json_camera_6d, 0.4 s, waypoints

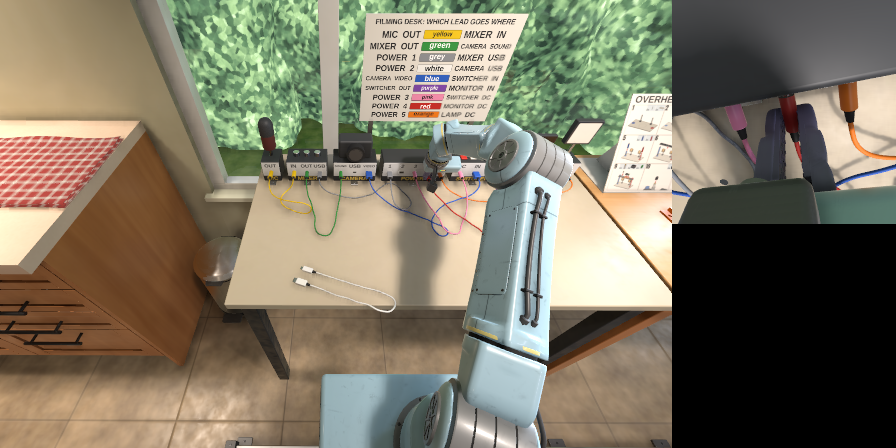R 299 -157 962, 0 37 93, 100 1 -1, 10. Base. Head 0 49. Camera 1469, 0 -66 -75
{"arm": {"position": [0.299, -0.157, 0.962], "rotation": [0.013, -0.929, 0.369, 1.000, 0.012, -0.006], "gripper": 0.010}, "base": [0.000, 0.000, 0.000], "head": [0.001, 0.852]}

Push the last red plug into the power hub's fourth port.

{"arm": {"position": [0.299, -0.166, 0.968], "rotation": [0.013, -0.930, 0.367, 1.000, 0.012, -0.006], "gripper": 0.000}, "base": [0.000, 0.000, 0.000], "head": [-0.001, 0.851]}
